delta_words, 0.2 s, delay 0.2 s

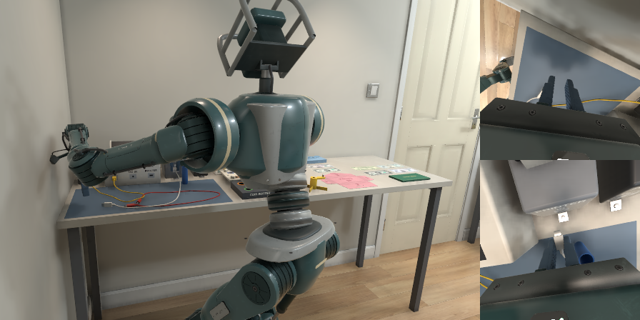R -278 393 1383, -10 97 23, 94 1 35, 16. L -532 402 1079, 4 100 2, -50 0 87, 21. Base. Camera 460, 1 24 97, 100 -3 0

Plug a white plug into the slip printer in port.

R right 4 down 21 away 16 tipaway 0 close 16 L right 0 B500500500
